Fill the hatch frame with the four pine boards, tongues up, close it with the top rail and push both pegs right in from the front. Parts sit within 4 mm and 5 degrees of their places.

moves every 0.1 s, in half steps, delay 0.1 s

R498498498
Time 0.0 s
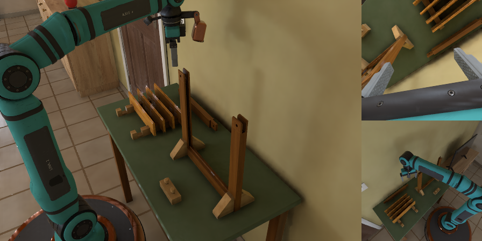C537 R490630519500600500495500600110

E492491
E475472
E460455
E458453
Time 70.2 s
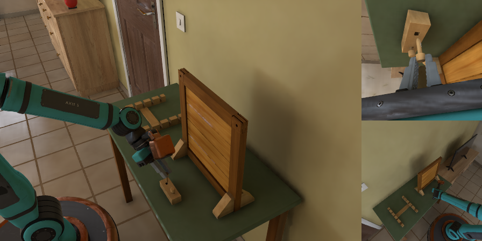C537 R480700441555576465557497582014

R541408453554540480500
R545412449557544479500
R546414449559546478500
R546414449560546479500
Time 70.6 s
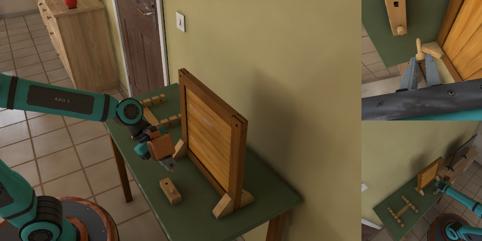C537 R486685434556579476570471565014

R547414446559546479500
R548412447560544478500
R549412445561544479500
R550412445560546479500
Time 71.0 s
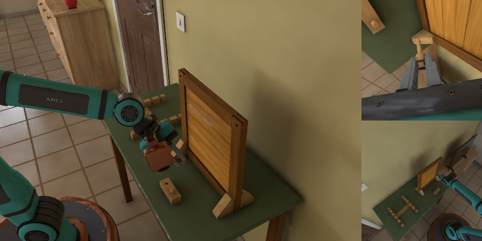C537 R494672426560579488578446531014

R549410446561546479500
R549410446560546479500
R550412450560546480500
R549416453560546480500
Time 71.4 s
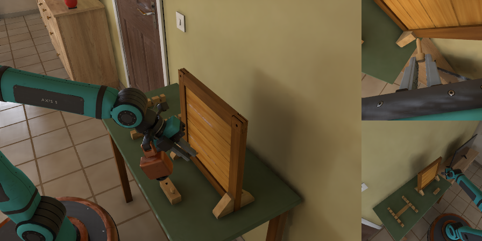C537 R502658418567574499574433490014

R554418462561546479500
R556420470560544479500
R561424485557542480500
R562430495551538481500
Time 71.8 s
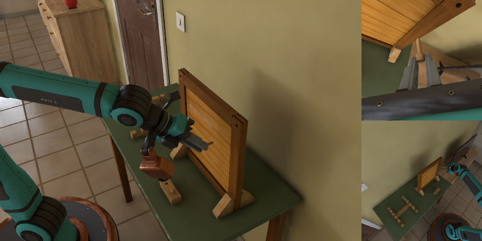C537 R511645411575566504559436450014

R552444505540530485500
R538460508530522489500
R521478508517512492500
hold
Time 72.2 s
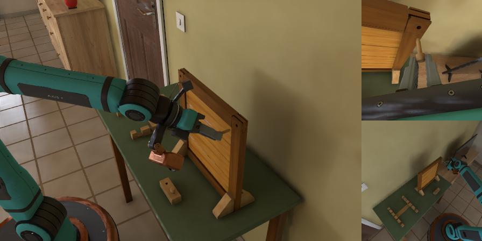C537 R520636411582558505542448426014

R501494501
hold
hold
hold
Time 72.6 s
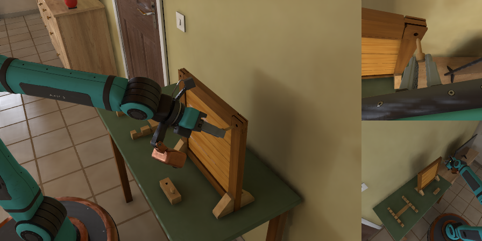C537 R522634411583556505539450423014

R503500503
R509500508499498501500
R513500509
R515500511
R514500511
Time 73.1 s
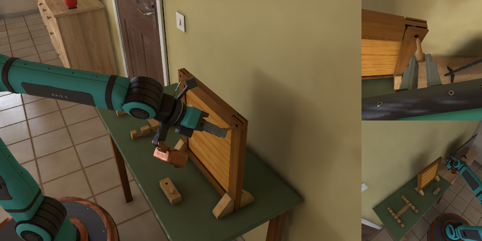C537 R523635412582556505540449423014

R516498509
R519498512
R523498514
R524498515
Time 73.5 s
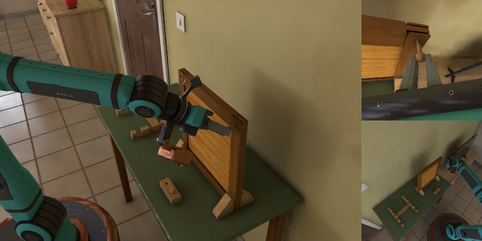C537 R526635414582557506540449424014

R526498514
R523498514
R520498511
hold
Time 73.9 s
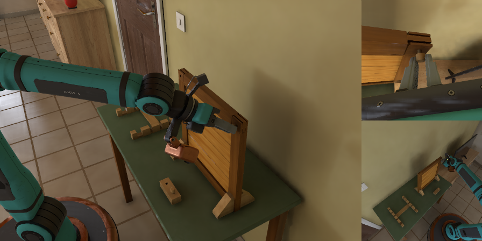C537 R530635416582557505540449424014

hold
R503496503
hold
hold
R501498501500500500518
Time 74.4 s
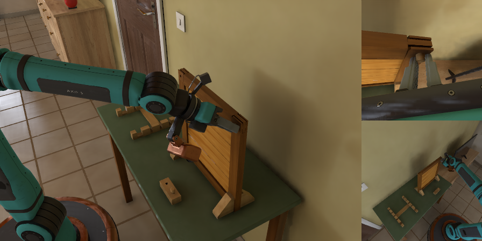C537 R531635416582557505540450424014

R499498501
R497498500
R496498499
R494498497
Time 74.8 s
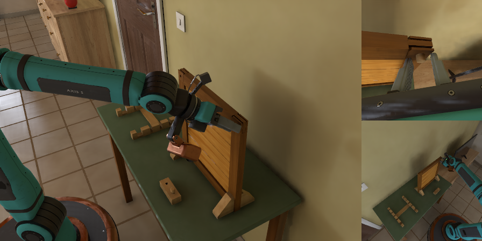C537 R531635417582557505540450424032

hold
hold
hold
hold
R479498491
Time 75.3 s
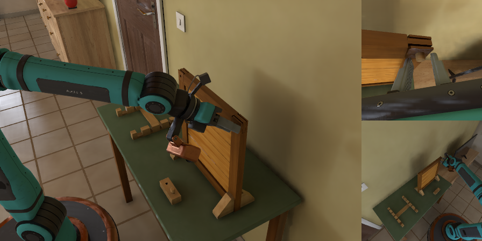C537 R531635416582557505540450424032

R457500481
R432510479492492503500
R418526485480484506500
R418546501463474512500
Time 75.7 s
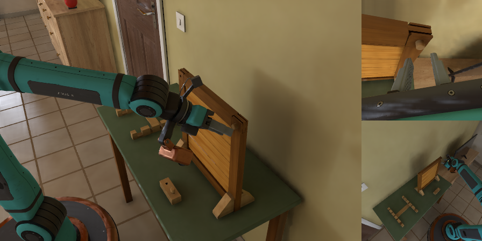C537 R524636414581558506542448426032

R425562520452466516500
R431572533445460519500
R433576537441456518500
R431578537442456519500
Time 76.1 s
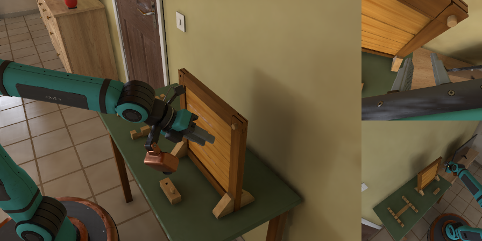C537 R512646417575566505559436450032

R432578538441456520500
R433578537441456520500
R433576538441456520500
R435576537440454520500
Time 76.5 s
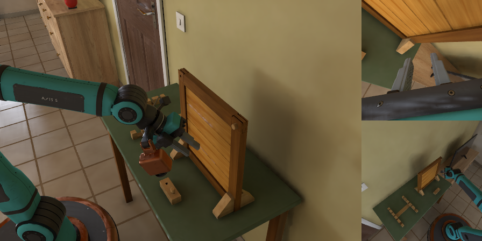C537 R501659423567574499573433490032

R436576536441454520500
R435576534441456520500
R437576534441456518500
R442576530440456520500
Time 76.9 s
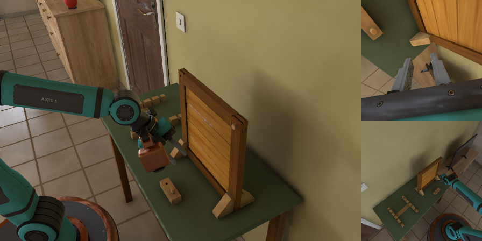C537 R491672429561579489578445530032

R450578527440456519500
R457582522441456520500
R463584518442456519500
R471584511446458518500
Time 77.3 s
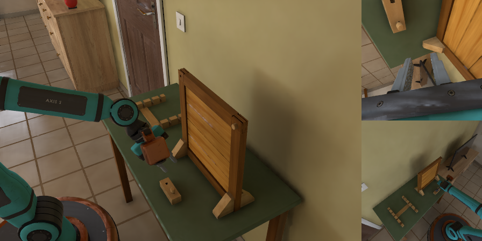C537 R484685433556579476571469564032

R478578508451462516500
R486564505461470513500
R492546501472478509500
R497524500485488505500
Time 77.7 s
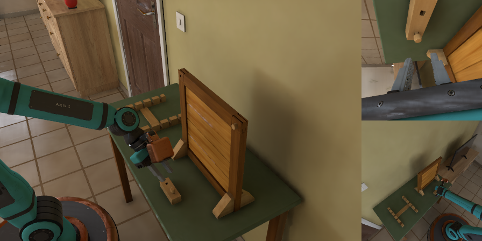C537 R480697434555577467557494582032

R496510499493494502500
R497502500
hold
hold
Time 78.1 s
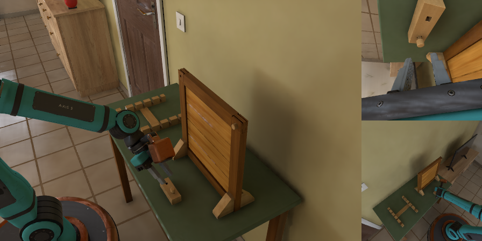C537 R480700434555576465554499584032

hold
R507512496
R514528491
R521542487
R522546485
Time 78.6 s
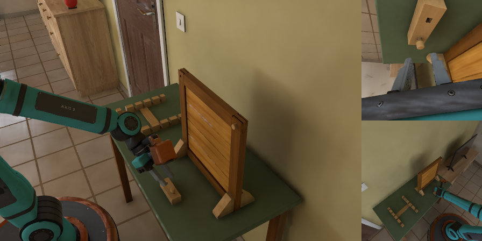C537 R481702433555576465554499584032

R520542485497500500500
R515536490
R510524493
R504512496500500500500
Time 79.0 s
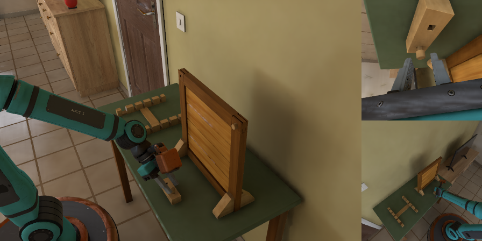C537 R485709431555576465554500584032

hold
R499498499500500500468
hold
hold
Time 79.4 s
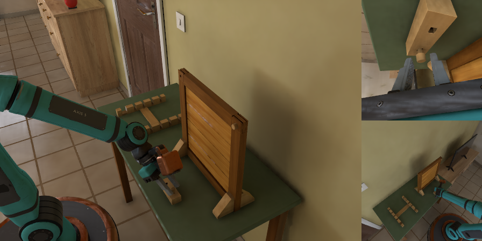C537 R485710431555576465554500584019

hold
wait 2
R499474501
R499448501501502499500
R496418507507506498500
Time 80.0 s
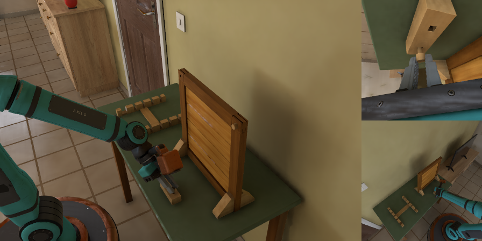C537 R485709431555576464554500584014

R493404516516514501500
R490406531530528503500
R485416543543540504500
R483426554553548506500
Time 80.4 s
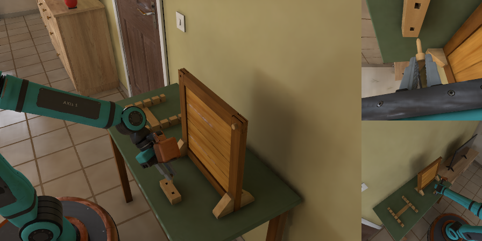C537 R484695434551579467562492578014

R480430558558552504500
R480432561560554504500
R481434563560554505500
R481432564560554505500
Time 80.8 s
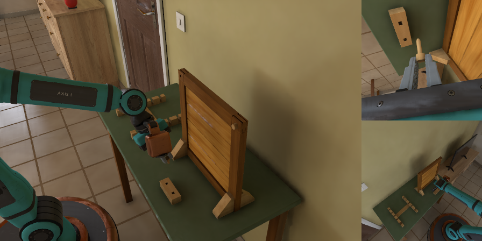C537 R482683443542589480581473551014

R482432566560554505500
R483430566561554505500
R484430564560554506500
R485428564560554506500
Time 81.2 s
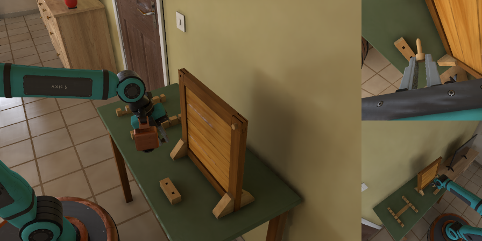C537 R479673453537593499592464513014

R487428563560554505500
R486426564560554504500
R486426563561554506500
R489426562561554505500
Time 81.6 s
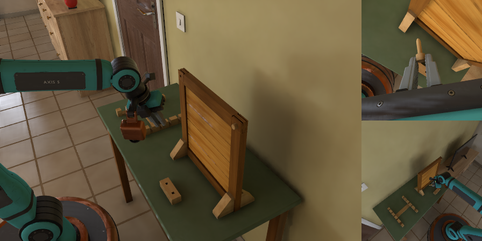C537 R477661464537591519591469473014

R491430559561554505500
R496430557560554505500
R504432554562554504500
R511432552562554505500
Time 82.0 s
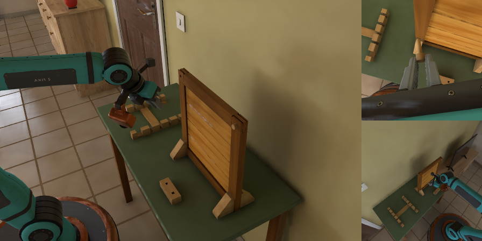C537 R476650474543583536578486439014

R520434550561554503500
R529436546556552503500
R535442542551548503500
R532454531541538503500
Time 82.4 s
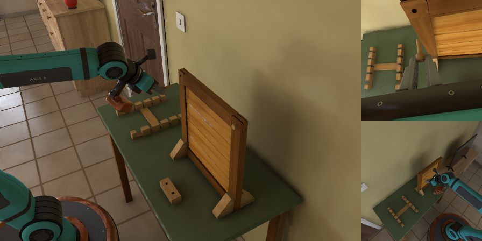C537 R479639482553571546557511418014

R526468520530526500500
R515482510517514500500
hold
hold
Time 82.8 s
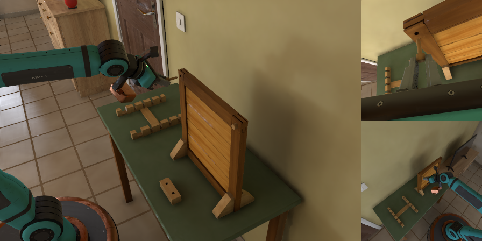C537 R484635485560564549544525414014

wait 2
R504500504501500499500
R509500508501500496500
R513502510
R514500511
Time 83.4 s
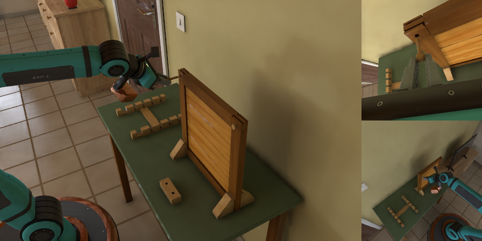C537 R484635485560563549544526414014

R516500510501500499500
R516498510
R518498510
R521498513
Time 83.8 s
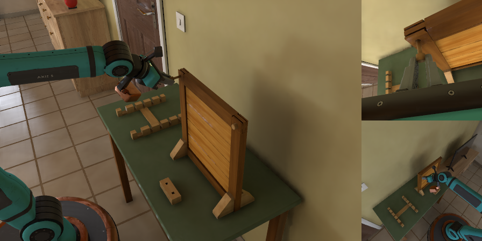C537 R487635487561562550544526414014

R525498514
R525498514
R523498511
R518498510
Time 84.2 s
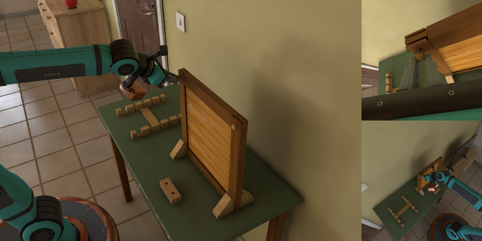C537 R491635489561562550544526414014

R513498507
hold
hold
R503498503501500499518
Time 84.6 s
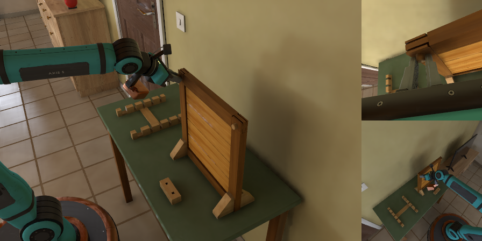C537 R493635490561562550544526414014

R501498501
R497498500
R497500497
hold
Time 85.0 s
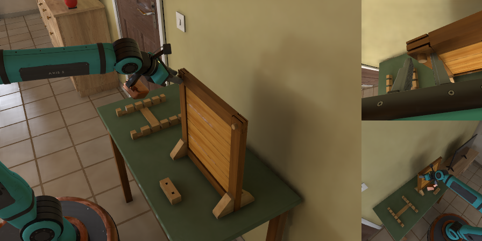C537 R493635491561562550545526414032

R496500499
R496498499
hold
hold
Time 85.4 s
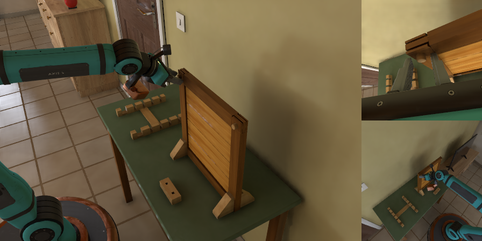C537 R493635490561562550544526414032

hold
R480490491
R462478482500500500540
R436458467500500500540
R422442459500500500540
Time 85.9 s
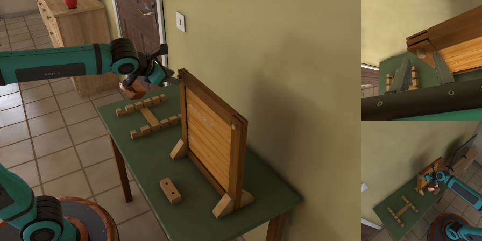C537 R490634489561562550544526414049

R418430457499500499520
R421428460
R436440467
R455456477
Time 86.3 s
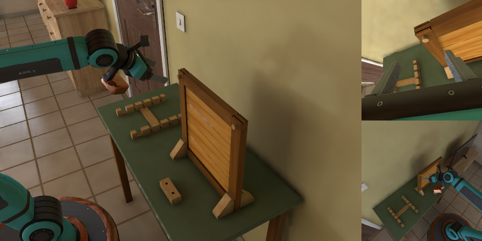C537 R477623482561561550545525414080

R473474487
hold
hold
hold
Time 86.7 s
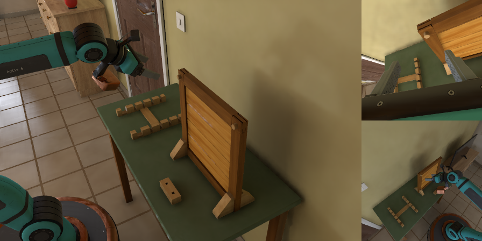C537 R473619480561561550545525414080

hold
hold
hold
hold
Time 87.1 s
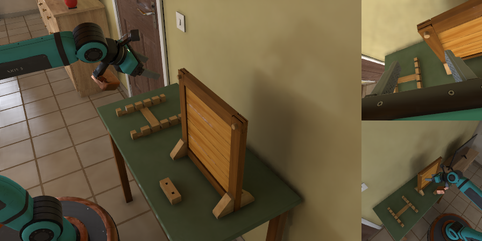C537 R473619480561561550545525414080

hold
hold
hold
hold
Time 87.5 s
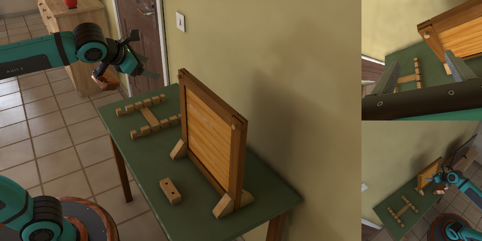C537 R473619480561561550545525414080

done
